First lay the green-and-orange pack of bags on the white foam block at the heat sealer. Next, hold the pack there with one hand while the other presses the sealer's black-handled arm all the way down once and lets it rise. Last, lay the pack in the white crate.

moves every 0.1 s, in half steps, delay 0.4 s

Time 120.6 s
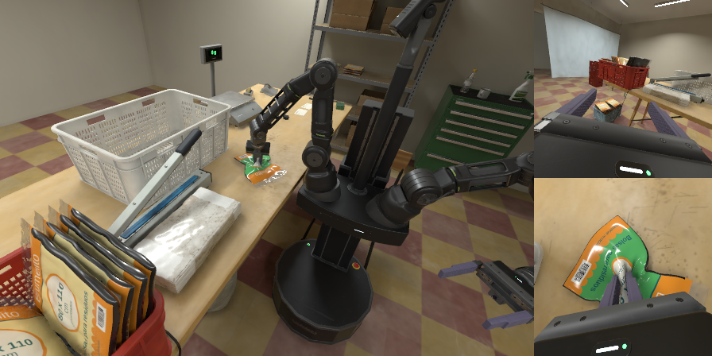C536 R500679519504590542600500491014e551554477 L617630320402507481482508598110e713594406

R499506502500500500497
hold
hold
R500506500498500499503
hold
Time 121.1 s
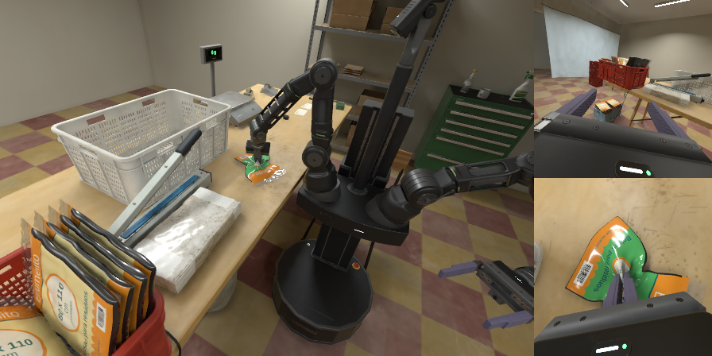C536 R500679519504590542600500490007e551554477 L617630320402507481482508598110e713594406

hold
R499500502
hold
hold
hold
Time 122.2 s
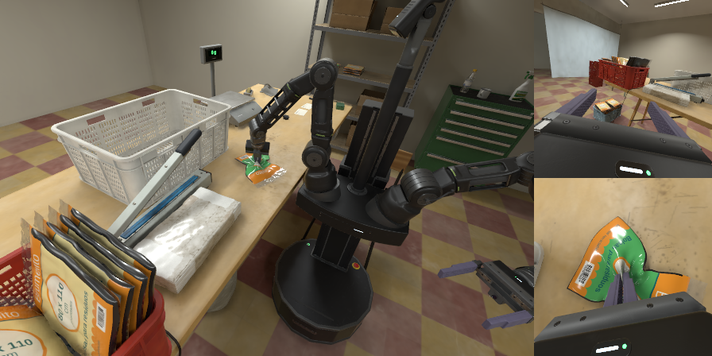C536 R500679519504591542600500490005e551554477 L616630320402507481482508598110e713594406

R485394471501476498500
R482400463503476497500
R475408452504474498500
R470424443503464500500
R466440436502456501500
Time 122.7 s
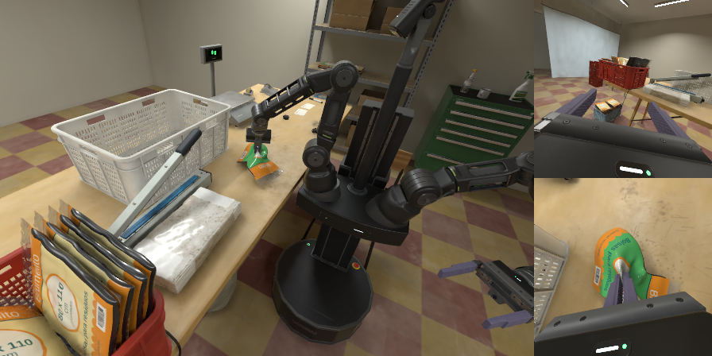C536 R498659515498590544600501502005e571555474 L616630320402507481482508598110e713594406

R462456428500450500500
R459466419500448500500
R458474414502446501500
R458480408502446501500
R457482407500446500500
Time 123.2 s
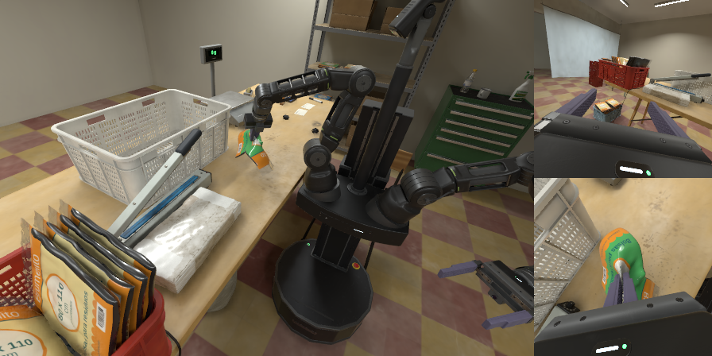C536 R491636501484589544594500533005e584558477 L616630320402507481482508598110e713594406

R457482407500446500500
R458484408499446502500
R457486407499446502500
R457488407500446500500
R455490405502446501500
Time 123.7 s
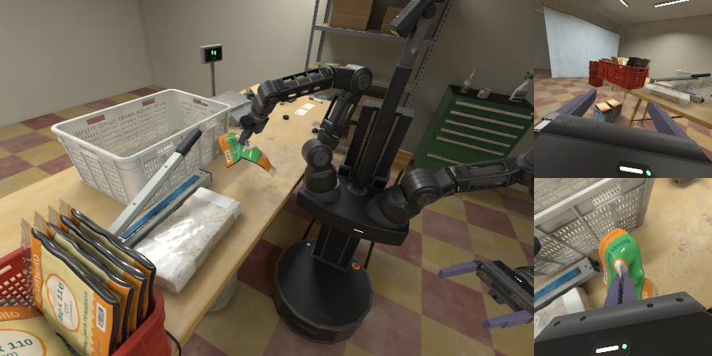C536 R480629477464588531566500575006e582559485 L617630320402507481482508598110e713594406

R453492401500446503500
R450494399502446501500
R449498400504446501500
R449502400503448503500
R449502400502448501500
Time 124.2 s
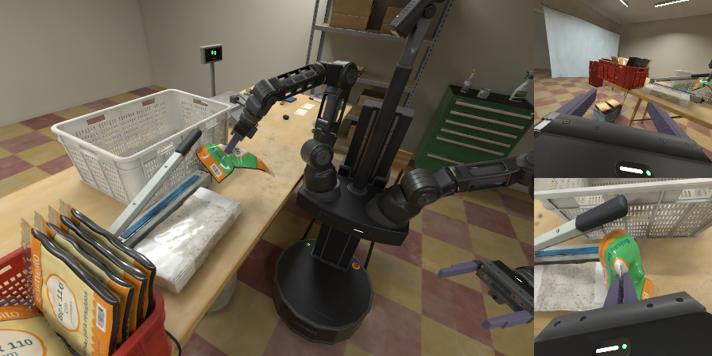C536 R468625450453588511519499598005e570557490 L616630320402507481482508598110e713594406

R449504400502446501500
R451508404503446503500
R456514414502448501500
R462528428500456500500
R472538444501466498500
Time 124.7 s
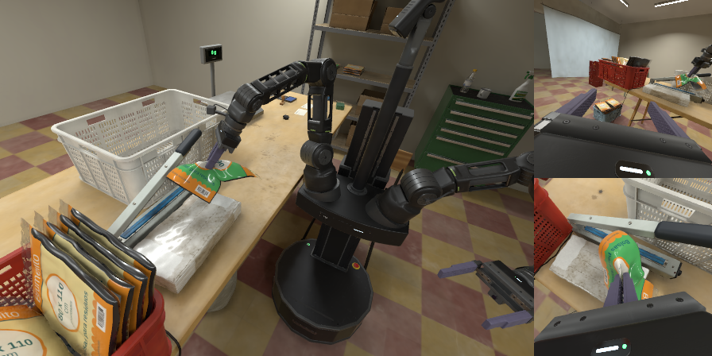C536 R455625422453588489469495595005e549556486 L616630320402507481482508598110e713594406

R484526470500480500500
hold
R500498506
hold
hold
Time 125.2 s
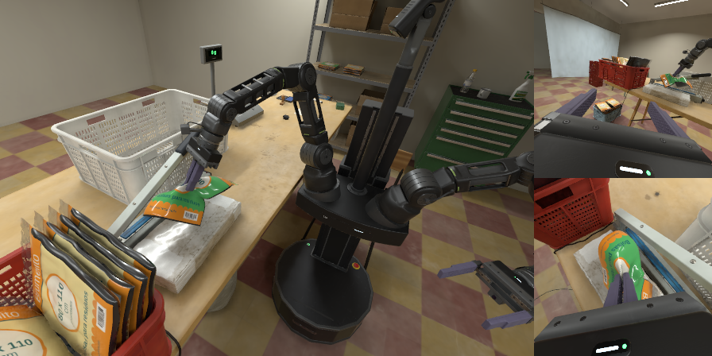C536 R444632399462589472431493572005e530560476 L616630320402507481482508598110e713594406

hold
L500498503
R500496506
hold
R500496503
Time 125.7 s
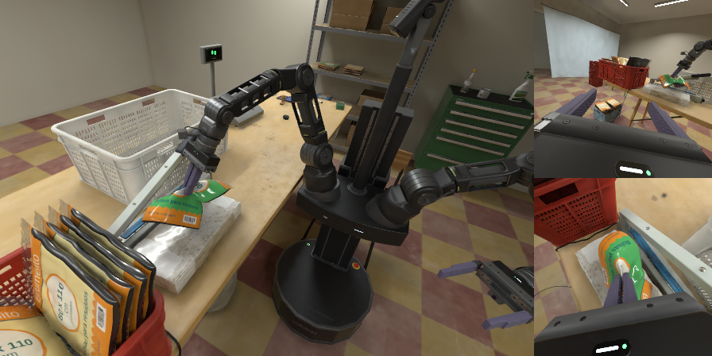C536 R443633398463588471429493570005e529560476 L616630320402507481482508598110e713594406

hold
hold
hold
hold
hold
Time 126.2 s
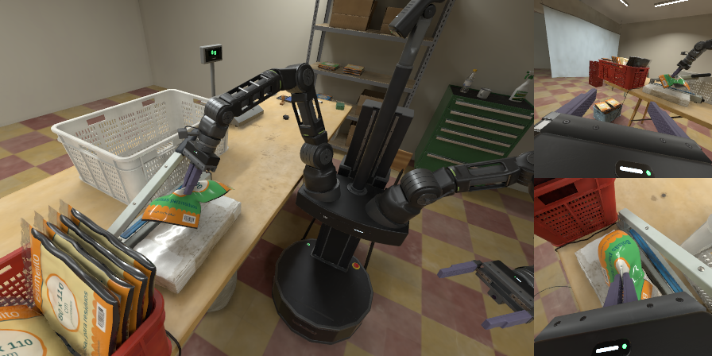C536 R443633398463588471429493570005e529560476 L616630320402507481482508598110e713594406

R498536496500500494500
R498574490499500492500
R498588493499500492500 L500498503
R501584498499500492500
R503574503498500493500
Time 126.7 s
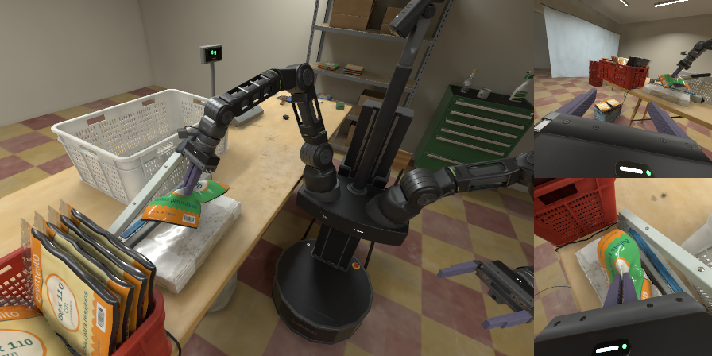C536 R443633398463588471429493570005e529560476 L616630320402507481482508598110e713594406

R502562504 L492498503501500498466
R502554504 L448490508510504488500
R502548501500500500540 L401482517521508476460
R500530503501500498540 L378482524523506470460
R500510503501500498540 L379484530523504470460
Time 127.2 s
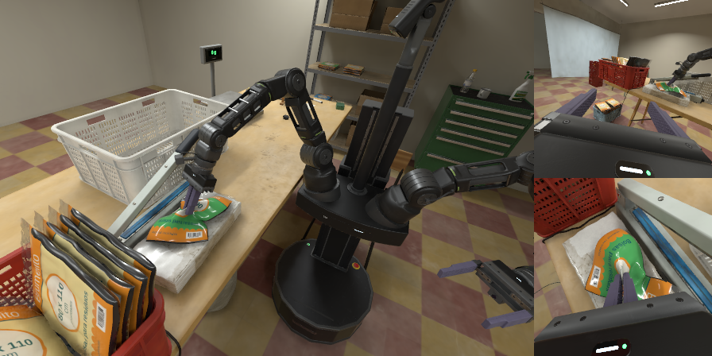C536 R443655396470591470429499570006e521564471 L616630320402507481482508598110e713594406

R500508503500500500540 L382486538519502472466
R500506503498500499540 L384488542515500473500e407434504
R502506501500500497540 L387494550514496475500e418450509
R503506503501500498540 L389496557511494478500e431462512
R503506503501500498540 L397498564507494480500e444474510
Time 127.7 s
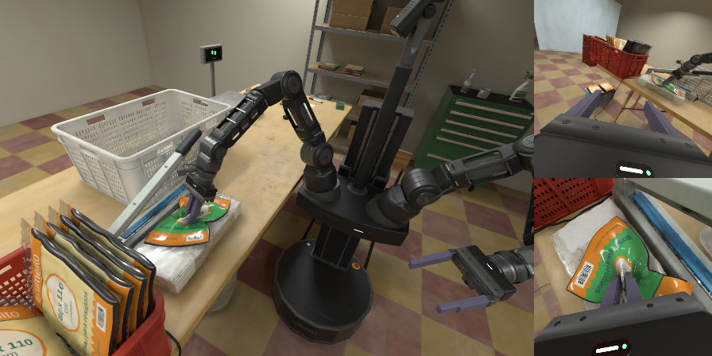C536 R443664397470591470429499570018e518565469 L592627325405530489487493599087e695575400

R503506503501500498540 L401502571506492481500e450480509
R503506503500500500538 L405506576504492483500
L408508582503492484500
L415512585501490487500
R504502501 L421516591498490490500
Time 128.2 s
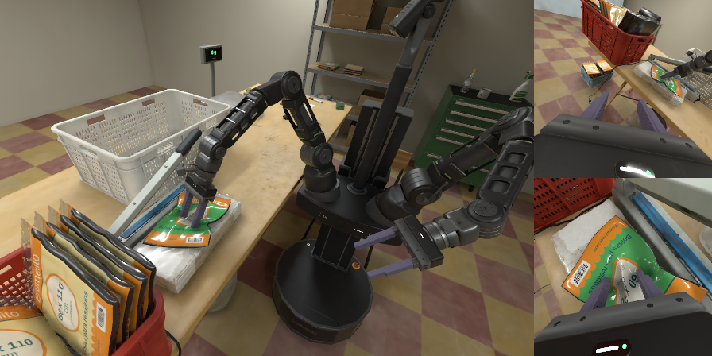C536 R443664397470591470429500571062e518565470 L560625339415553492481485597062e673561402

R504492501 L426522595498490493500
R503476500 L430526598500490494500e424484566
R503446500 L438530602498490496500e418488598
R502426501 L447528597496492499500e427500606
R504446501 L472518560497494500500e457504568
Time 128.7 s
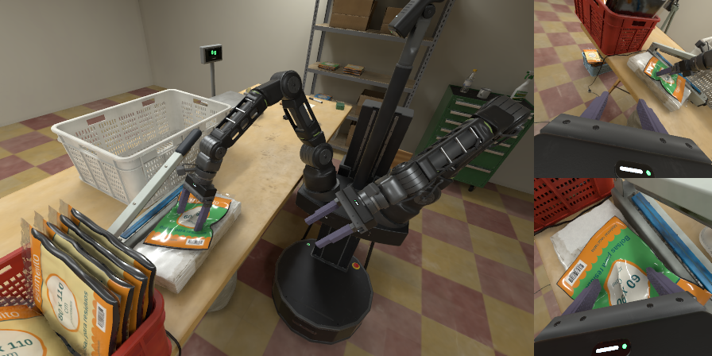C536 R443664397470590470429500571098e519565470 L535629362425565486471487595062e657556407

hold
hold
hold
R502496501
hold
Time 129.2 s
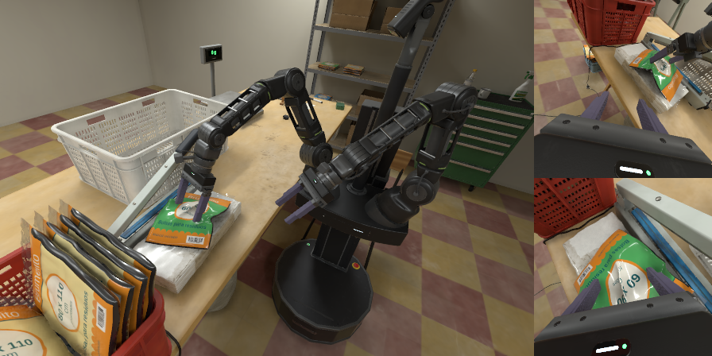C536 R443652397470591470429500571099e522563472 L519637386429567479463490592062e638554429

hold
L504496501
hold
hold
hold
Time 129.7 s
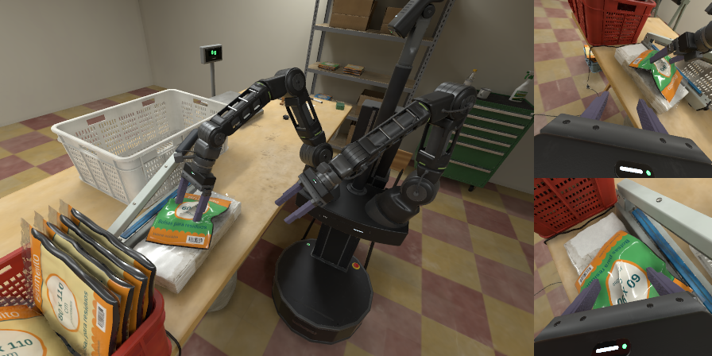C536 R443652397470591470429500571099e522563472 L519637386429567479463489592062e638554429

hold
hold
hold
hold
hold
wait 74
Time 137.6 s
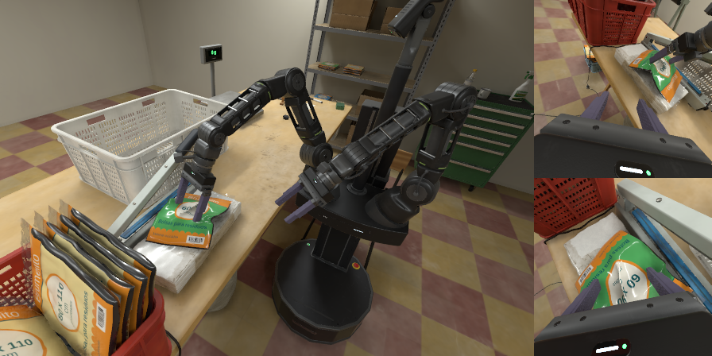C536 R443652397470591470429500571099e522563472 L519637386429567479463489592062e639554429

hold
hold
hold
hold
hold
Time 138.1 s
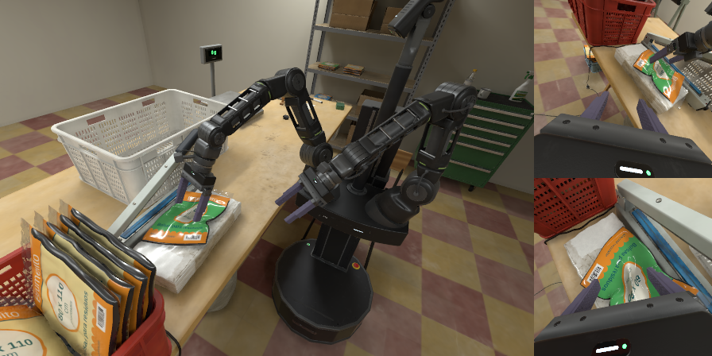C536 R443652397470591470429500571100e522563472 L519637386429567479463489592062e639554429

hold
hold
hold
hold
hold
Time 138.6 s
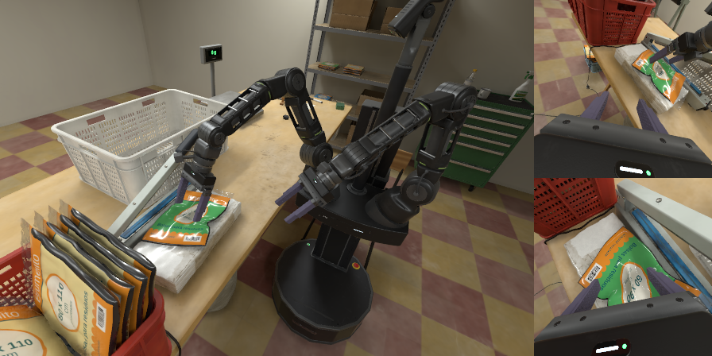C536 R443652397470591470429500571100e522563472 L519637386429567479463489592062e639554429

hold
hold
hold
hold
hold
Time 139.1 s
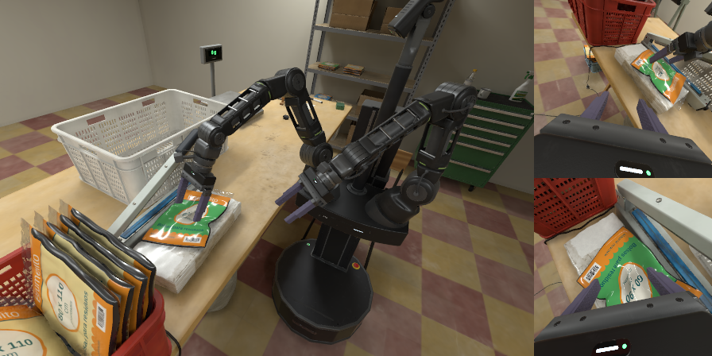C536 R443652397470591470429500571100e522563472 L519637386429567479463489592062e639554429

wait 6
R506458518499504502478 L464504517498506496500e461506511
R508420536497506503460 L427512532497514495500e425514517
R509408545497508503460 L415516540495516493500e416520514
R510410543497508503460 L415514540497516495500e420526510
R511408542499508504460 L416512538497516495500e421530508
R510408543499508504460 L416512538497516495500e423536507
R506410548497510503460 L413512539497516495500e421542506
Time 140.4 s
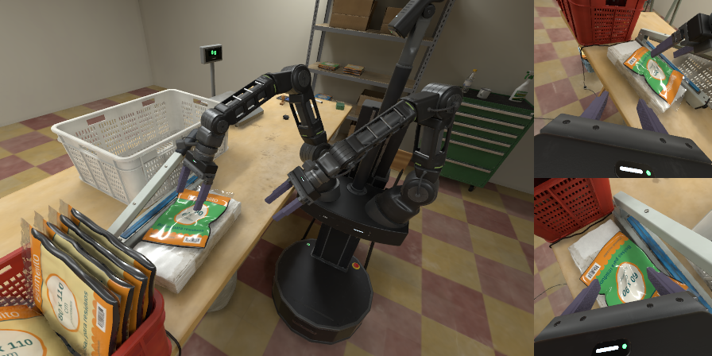C536 R444641402468590470431500573098e527561475 L508639390430569482469492595062e630556431

R502418555497510503460 L413514539497516495500
R492430567497508503460 L413514539497516495500
R483444578497508503460 L416514538497514495500
R475464584497508503460 L422520535498514496500
R469478590497508503500 L427528532498512496500
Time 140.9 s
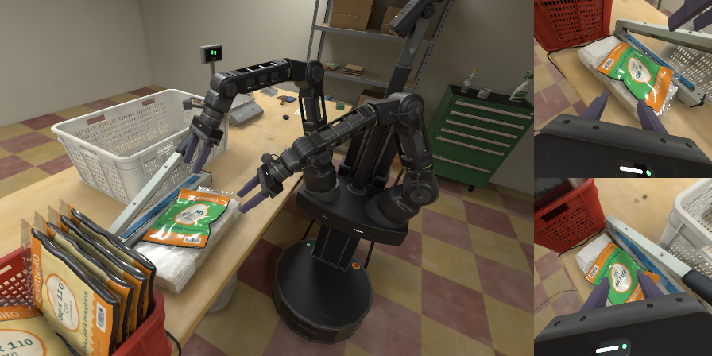C536 R445617414462588471438499579053e539558483 L484643401433573490482497598062e608565434

R464488590497508503500 L438536526498508499500
R464494590499506504500 L451542523
R464494590499506504500 L457546519
R466494585497506503500 L464550514
R481498552499504502500 L479544509
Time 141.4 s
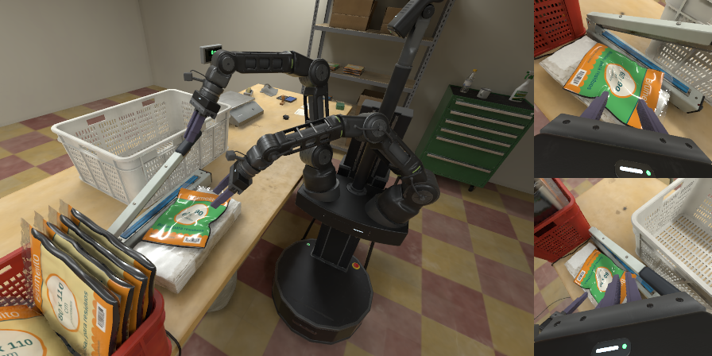C536 R438606437457585471444500583008e546557488 L461649410437577496495500600062e588582434

R496498517 L493534505
R504496501502502501500 L502518501
L503508500
hold
R500498500 L501504498500500500490
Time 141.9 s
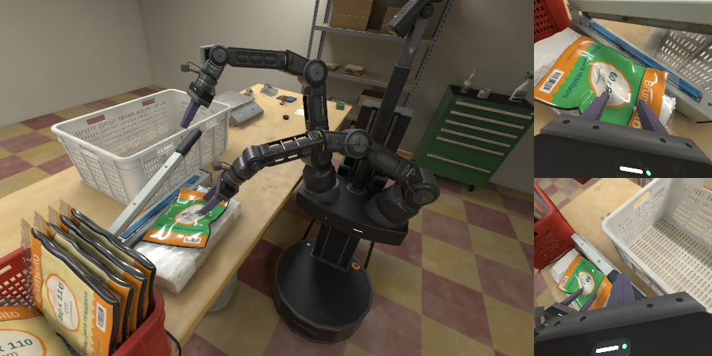C536 R429605456454584471448501585000e544558489 L452662414436577497495501600062e578597432

L503504500501500498490
L503502500501500498490
hold
hold
L503502503502500501490
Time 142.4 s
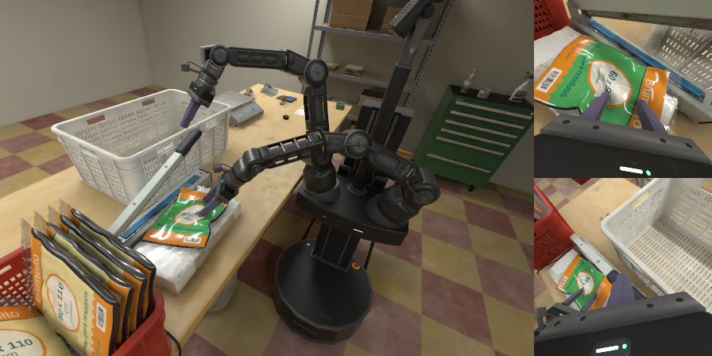C536 R430605457453584472448500586000e545558489 L452663414436576497495501600062e578598432

L503502503502500501490
L504502501501500498490
L504504501501500498490
R503498500 L503504503500500500490
L503504503501500498490
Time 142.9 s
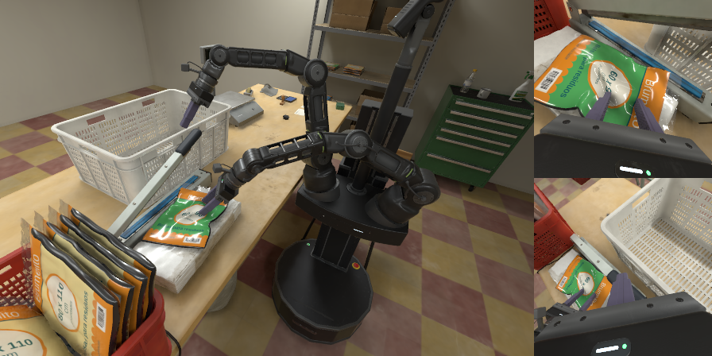C536 R429605456454584472448500586000e544558489 L452663414435576497495500600052e578597432

L504504501501500498490
L504504501501500498490
L503504503501500498490
L504504501501500498490
L504504501501500498490
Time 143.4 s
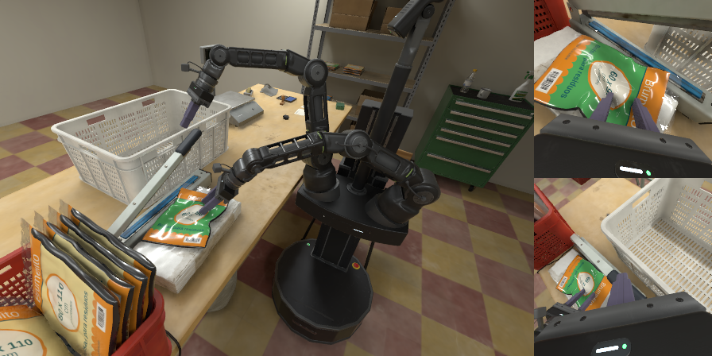C536 R430605456454584472448500586000e544558489 L452663414436576497495500600042e578598432

L505504504501500498490
L503504503500500500490
L504504501500500500490
L504502501501500498492
hold
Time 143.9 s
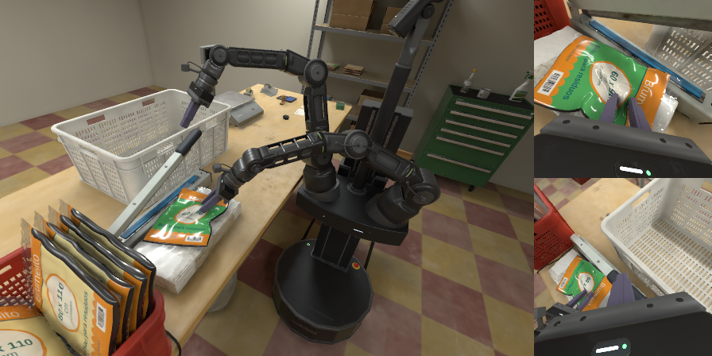C536 R430605456454584472448500586000e544558489 L452663414436577497495500600020e578598432

L504504498500500500497
hold
L503504500501500498505
hold
L503506500498500499500
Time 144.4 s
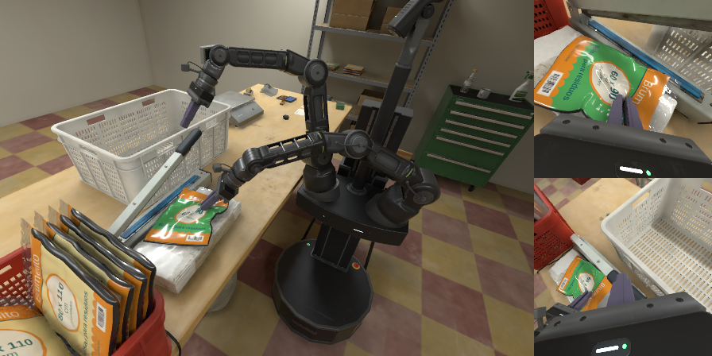C536 R430605456454584472448500586000e544558489 L452663414436576497495500600003e578598432

L504504498498500499497
hold
L503504500
L503498500500500500508
hold
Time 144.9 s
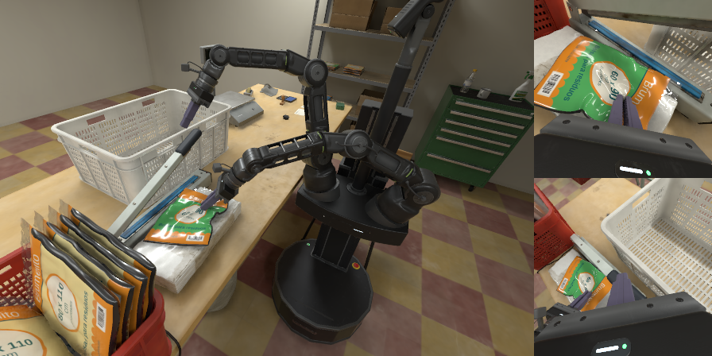C536 R430605456453584472448500586000e544558489 L452663414436577497495500600005e578598432

hold
hold
hold
hold
hold
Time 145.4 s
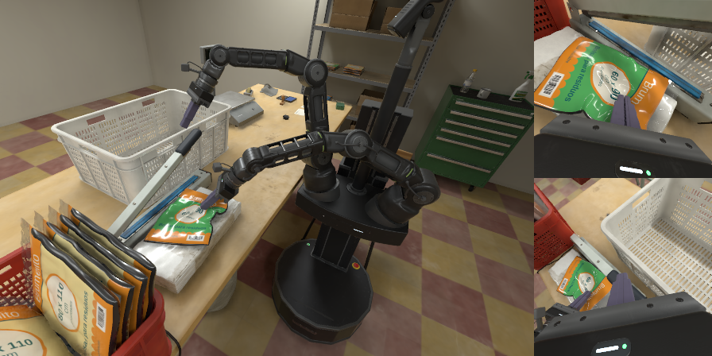C536 R430605456454584472448500586000e544558489 L452663414436577497495500600005e578597432

hold
R504496498 L504506498
R507494498 L504510498
R507494498
hold
L503506497
hold
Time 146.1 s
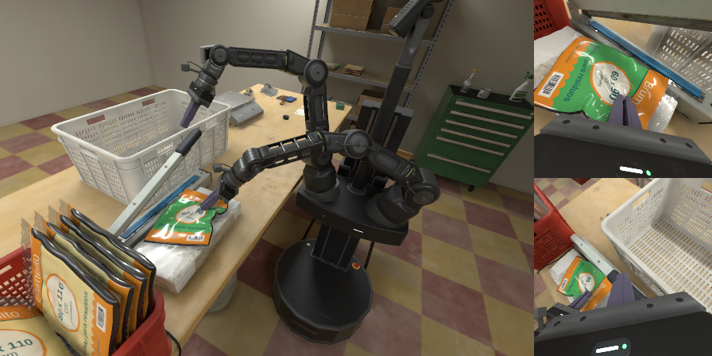C536 R430605456453584472448500586000e545558489 L452663414436576497495500600005e578597432

hold
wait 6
R505498497
hold
hold
hold
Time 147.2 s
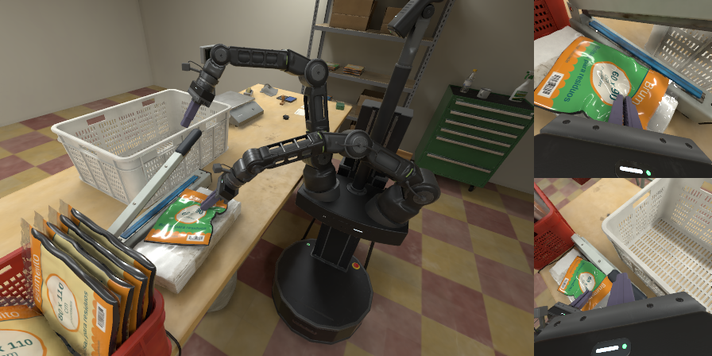C536 R430604456453584472448500586000e545558489 L452663414435576497495500600005e578598432

hold
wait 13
R501514498
R503532497
R503538497
R503538500
